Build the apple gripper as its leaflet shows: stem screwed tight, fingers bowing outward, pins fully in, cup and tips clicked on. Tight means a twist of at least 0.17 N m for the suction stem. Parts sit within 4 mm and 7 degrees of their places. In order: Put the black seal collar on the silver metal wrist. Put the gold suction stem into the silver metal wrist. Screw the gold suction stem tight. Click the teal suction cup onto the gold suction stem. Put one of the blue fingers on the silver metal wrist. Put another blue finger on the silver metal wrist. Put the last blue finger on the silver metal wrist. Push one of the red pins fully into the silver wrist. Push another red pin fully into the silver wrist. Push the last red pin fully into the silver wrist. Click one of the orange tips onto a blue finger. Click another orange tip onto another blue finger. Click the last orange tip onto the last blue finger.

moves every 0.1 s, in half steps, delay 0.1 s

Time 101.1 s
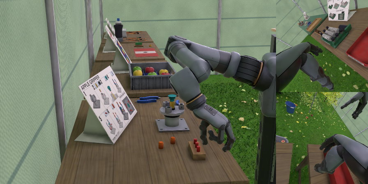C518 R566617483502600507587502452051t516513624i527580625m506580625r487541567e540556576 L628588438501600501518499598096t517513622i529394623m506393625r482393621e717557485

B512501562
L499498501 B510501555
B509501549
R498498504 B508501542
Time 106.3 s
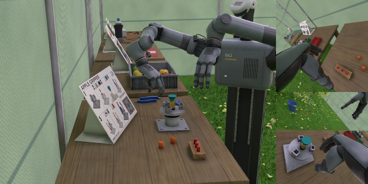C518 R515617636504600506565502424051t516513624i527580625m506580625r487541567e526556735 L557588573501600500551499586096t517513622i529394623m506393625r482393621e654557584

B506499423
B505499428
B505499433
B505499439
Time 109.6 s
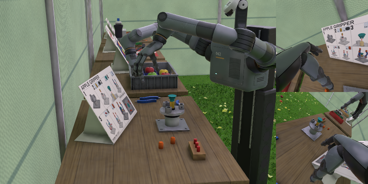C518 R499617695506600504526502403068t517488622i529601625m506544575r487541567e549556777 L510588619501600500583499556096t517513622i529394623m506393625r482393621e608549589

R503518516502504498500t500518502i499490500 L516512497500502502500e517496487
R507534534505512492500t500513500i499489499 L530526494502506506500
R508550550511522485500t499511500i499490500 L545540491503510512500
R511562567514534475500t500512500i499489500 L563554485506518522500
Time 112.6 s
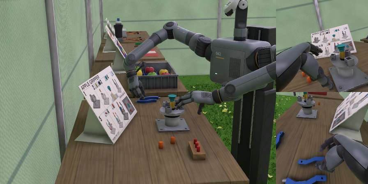C518 R505655726549587506477519405021t517521623i526572625m506544575r487540567e550561780 L558631609454578542588545512096t517513622i529394623m506393625r482393621e671560568

R500530500
R500528500
R500520500
R500512500
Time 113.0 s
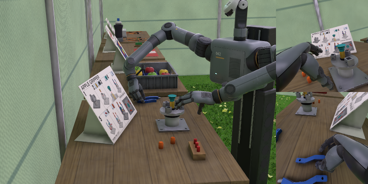C518 R505661725549587506477519405021t517521623i526572625m506544575r487540567e547562778 L558631609454578542588545512096t517513622i529394623m506393625r482393621e671560568

R500506500
R500506502500500500500t500503500i500498500
Rt500505500i500496500
hold
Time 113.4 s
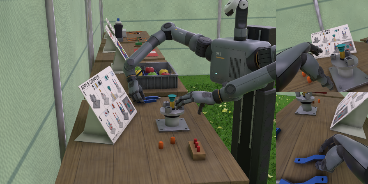C518 R505661725549587505476519405019t517522623i526571625m506544575r487540567e547562778 L558631609454578542588545512096t517513622i529394623m506393625r482393621e671560568

Rt500504500i500496500
Rt500504500i500496500
Ri500496500
Rt500503500i500496500
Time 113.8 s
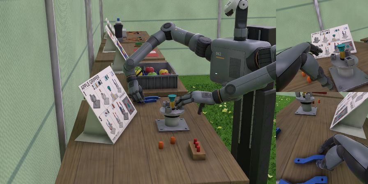C518 R505661725549587505477518405013t517527623i525568625m506544575r487540567e547563778 L558631609454578542588545512096t517513622i529394623m506393625r482393621e671560568

Rt500503500i500495500
Rt500503500
Rt500504500i500495500
Rt500504500i500495500
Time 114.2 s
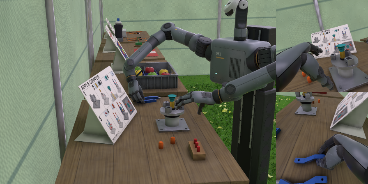C518 R505661725549587505476519405006t517531623i525563625m506544575r487540567e547563778 L558631609454578542588545512096t517513622i529394623m506393625r482393621e671560568

Rt500504500i500495500
Rt500504500i500495500
Rt500502499i500496498m500500499r500500499
Rt501508497i499491496m500500497r500500497
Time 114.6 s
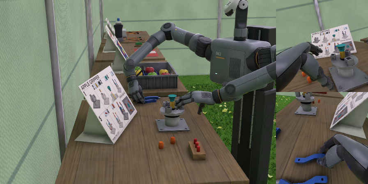C518 R505661725549587505476519405002t517533624i525560626m506544575r487540567e547563778 L558631609454578542588545512096t517513622i529394623m506393625r482393621e671560568

Rt502514495i499486494
Rt502515495i499486495m500500497r500500497
R502496502m500500497r500500497
R502490502m500500497r500500497
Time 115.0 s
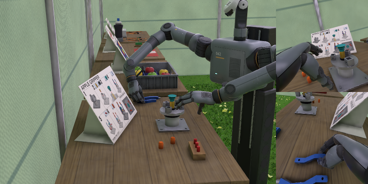C518 R505661726549587505476519405000t516535623i525558624m506544571r487540563e547563778 L558631609454578542588545512096t517513622i529394623m506393625r482393621e671560568

R500478500t502511497i499489496m500500497r500500497
R500468500t502506499i499494498m500500497r500500497
R500464500t503505499i500495498m500500497
R502466500m500500497r500501497
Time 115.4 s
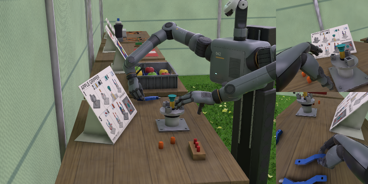C518 R505656726549587505476519405001t516534623i525559625m506544568r487540560e550562780 L558631609454578542588545512096t517513622i529394623m506393625r482393621e671560568

R502474500m500500497
R500484500m500501498
R500492500
hold
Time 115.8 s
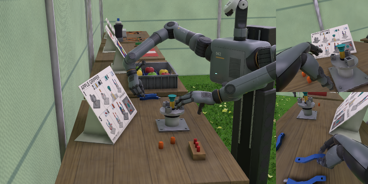C518 R505652726549587505476519405002t517534623i525559624m506545565r487541558e552561782 L558631609454578542588545512096t517513622i529394623m506393625r482393621e671560568

hold
hold
R500490500
R502476498500498500500
R507452489501490508500
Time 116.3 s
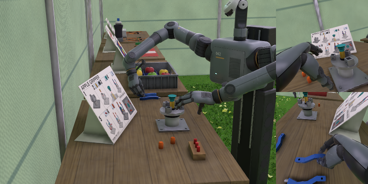C518 R505649725549587505477519405002t517534623i525559624m506545565r487541557e553561782 L557631609454578542588545512096t517513622i529394623m506393625r482393621e671560568

R516432477499482518500
R531418454494470529500t501507498r500501500e546502529
R545414432493462535500m500500499e544508527
R554420416489458539500t501506498r500501499
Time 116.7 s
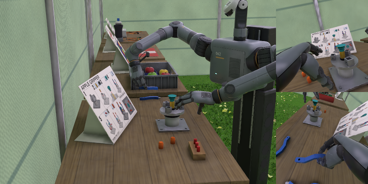C518 R510633716530595510494513401002t517534623i525559624m506545564r487542557e562561788 L558631610454578542588545512096t517513622i529394623m506393625r482393621e671560568

R559428409485454541500
R561436405481452540500t502507498i500493498
R559444409479456536500t502509497i499491497
R543462433482468525500t502510497i499490497
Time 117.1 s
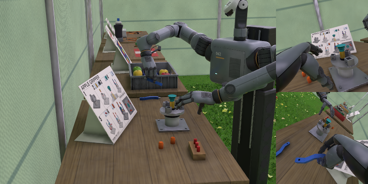C518 R522619696498600502525503403001t517534623i525559624m506545564r486543557e565562790 L558631609454578542588545512096t517513622i529394623m506393625r482393621e671560568

R525478462487480513500t502512496i499488496
R516488475490486507500t502513496i499487495
R512490477490490507500t502508498i499492497
R514488477493490509500t502505499i499495498
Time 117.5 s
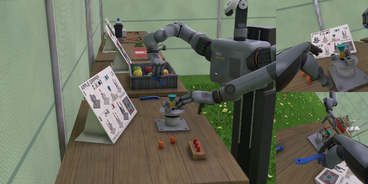C518 R526615689489599493537498407001t516534623i525559624m506545564r486543557e565561789 L557631610454578542588545512096t517513622i529394623m506393625r482393621e671560568

R516488477493488509500
R514486477493488509500
R514486477492488507500e500476494
R514488477492488507500e503462492
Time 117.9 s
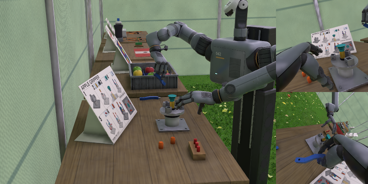C518 R529612684484598487545495411002t517534623i525559624m506545564r486543557e564559788 L558631609454578542588545512096t517513622i529394623m506393625r482393621e671560568

R516492477492488507500e503462488
R516490477490488507500e503470490
R514490477490490507500e501478490
R512488477490490507500e499484492
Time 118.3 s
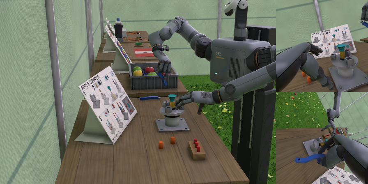C518 R533611679481596479552492415002t517534623i525559624m506545564r486543557e565553786 L558631609454578542588545512096t517513622i529394623m506393625r482393621e671560567

R514490479492488507500e497488492
R514488477490488507500e495490490
R520486468487484509500e493490490
R527482456481478511500e485496489
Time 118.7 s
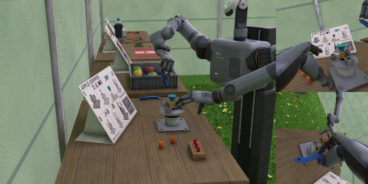C518 R536608673478593470561489421002t517534623i525559624m506545564r486543557e564550784 L558631609454578542588545512096t517513622i529394623m506393625r482393621e671560568

R541476435473468514500m500500501r500500501e463512485
R550472418463458517500t502508498i499493498
R551476410457454517500t502510497i499491497m500500499
R549482410457452513500t502511496i499490496m500500499r500500499e409584463
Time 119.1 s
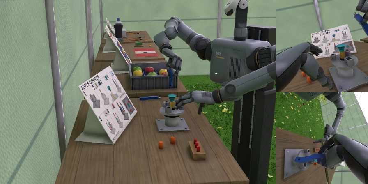C518 R546602656480579443581481445001t517534623i525559625m506545564r486543557e552557780 L558631609454578542588545512096t517513622i529394623m506393625r482393621e671560567

R546494414457454509500t502512496i499488496
R537510425458458505500t503514496i499486495
R528530444466466503500
R520542466474476500500t503514495
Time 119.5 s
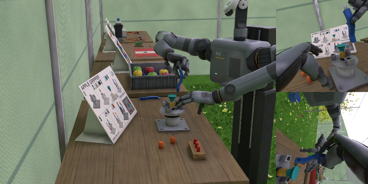C518 R555603639498559419594474479000t516535623i525559625m506545563r486542556e536579769 L557631609454578542588545512096t517513622i529394623m506393625r482393621e672560568

R511540483484486501500
R504532496492492501500t502509497i499491497
R500522500t502507498i499493497
R500514500t502505499i499494498
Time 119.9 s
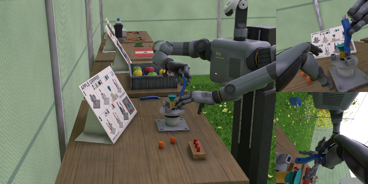C518 R557610637504552415596473488001t516535623i525559625m506545563r486542556e534588767 L558631609454578542588545512096t517513622i529394623m506393625r482393621e671560568

R500510500
R502506500m500500501r500500501
hold
R500500500
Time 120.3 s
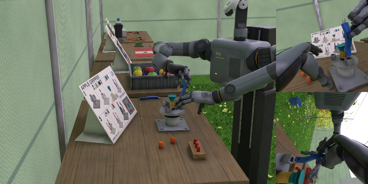C518 R557611637504552415595473488002t517534623i525559625m506545564r486543557e534589767 L558631609454578542588545512096t517513622i529394623m506393625r482393621e671560568

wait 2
R500504502
R502506502498498502500
R502510502
R500510500496496502500
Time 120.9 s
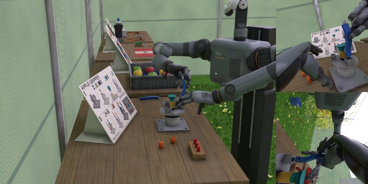C518 R557612637504551414596474489002t517534623i525559625m506545564r486543557e534589767 L558631609454578542588545512096t517513622i529394623m506393625r482393621e671560568

R500510500e500504496
R500508500
R500506500
R500506500
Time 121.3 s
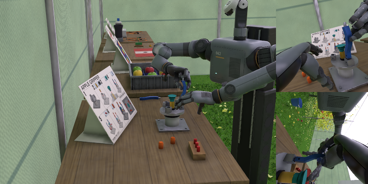C518 R557614637505550414596474491002t517534623i525559625m506545564r486543557e534590767 L557631609454578542588545512096t517513622i529394623m506393625r482393621e671560567

R500506500
R500508502
hold
hold
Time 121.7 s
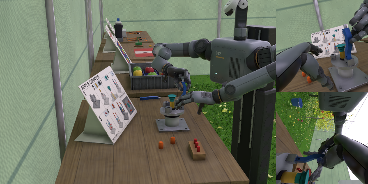C518 R557616637505550414596474491002t517534623i525559625m506545564r486543557e535591767 L558631609454578542588545512096t517513622i529394623m506393625r482393621e671560567

R500500500
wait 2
R500502500
R500508500
R500514500
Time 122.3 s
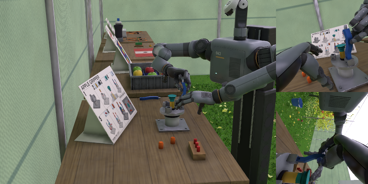C518 R557616637505550414596474491002t517534623i525559625m506545564r486543557e535591767 L558631609454578542588545512096t517513622i529394623m506393625r482393621e671560567

R500518500
R500518500
R502518500
R502514500
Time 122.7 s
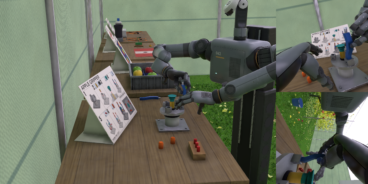C518 R557620637505550414596474491002t517534623i525559625m506545564r486543557e535593766 L558631609454578542588545512096t517513622i529394623m506393625r482393621e671560567

R500510500
hold
Rt503508498i500492498
Rt503509497i499491497m500500499
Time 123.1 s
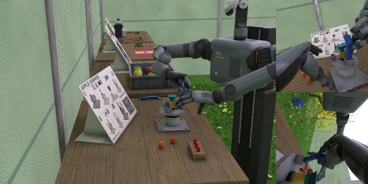C518 R557621637505550413596474491001t516535623i525559625m506545564r486543557e535594767 L558631609454578542588545512096t517513622i529394623m506393625r482393621e671560567

Rt503511497i499489496r500500499
R500504500t504512496i499486495
Rt504514495i499485494
R500502500t503510497i499489496
Rt501503499i500496499
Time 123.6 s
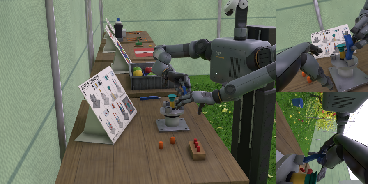C518 R557621637505550414596474491000t516536623i525559625m506545563r486542556e535594767 L558631609454578542588545512096t517513622i529394623m506393625r482393621e671560567

Rt500499500i500501500
Rt500498500i500501500
Rt500498500i500502500
Rt500498500i500502500
Rt501494500i501506500m500500502r500499502
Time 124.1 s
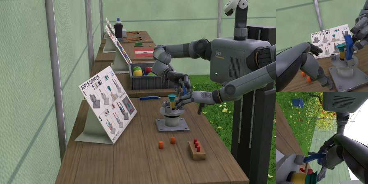C518 R557622637505550414596474491004t515533623i525561625m506545563r486542556e535594767 L558631609454578542588545512096t517513622i529394623m506393625r482393621e671560567

Rt501492501i501507500m500499506r500499505
Rt501493501m500498507r500498506
Rm500499507r500498506
Rt500497500m500500505r500499505
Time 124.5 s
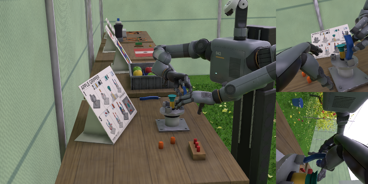C518 R557622637505550414596474491014t516526624i525568625m506543570r487541562e535594767 L558631609454578542588545512096t517513622i529394623m506393625r482393621e671560567

Rm500501504r500500504
hold
hold
hold
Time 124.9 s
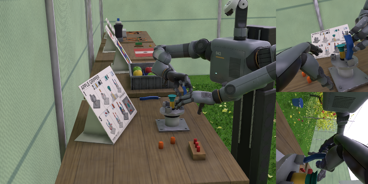C518 R557621637505550414596474491016t516523624i525569625m506544574r487540566e535594767 L558631609454578542588545512096t517513622i529394623m506393625r482393621e671560567

R498496506
R499490514
R500484526
R500482532e520494529
R500486528e518498525
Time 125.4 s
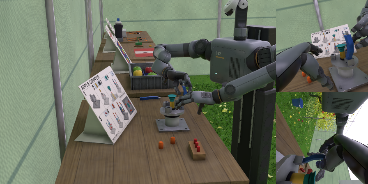C518 R557620640505550414596474491016t516523624i525569625m506544574r487540566e536592769 L558631609454578542588545512096t517513622i529394623m506393625r482393621e671560567

R499490518e513504519
R499494508
R500498502
hold
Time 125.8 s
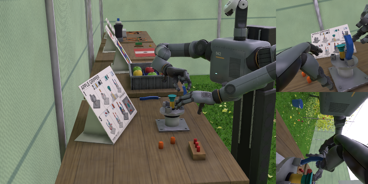C518 R557617644505550414596474491016t516523624i525569625m506544574r487540566e540592773 L558631609454578542588545512096t517513622i529394623m506393625r482393621e671560567

hold
R500502506t500498500i500502500
R499506516t501495500i501505500e513510513
R501516538502500500500e530516532
R500524560504500500500e546508547
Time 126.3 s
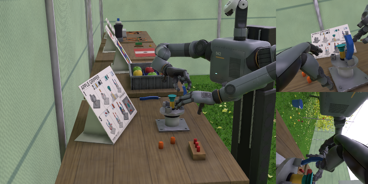C518 R556618647505550414596474491021t517521624i526572625m506544574r487540566e543594777 L558631609454578542588545512096t517513622i529394623m506393625r482393621e671560568

R500530578508502499500e556480556
R499534590510502499500
R503532590510500497500
R503530590510500497500e576498551
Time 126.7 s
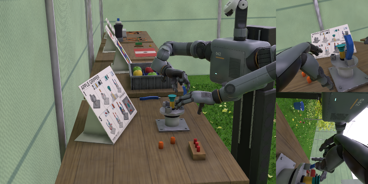C518 R556625664504555417596474487024t517519623i526574625m506544574r487540566e556588789 L558631610454578542588545512096t517513622i529394623m506393625r482393621e671560568

R501528592512502497500e592538551
R498526604514502497500
R499526616514502499500
R499528618514502499500
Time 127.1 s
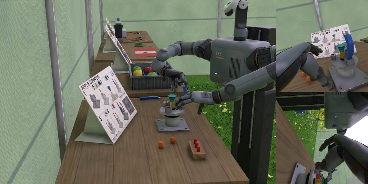C518 R556631685504561421595473484024t517519623i526574625m506544574r487540566e578595799 L558631610454578542588545512096t517513622i529394623m506393625r482393621e671560568

R499532616516502497500e602532519
R500542610514502497500e590542503
R499554596512502497500e576548494
R499564562510500497500e543542491
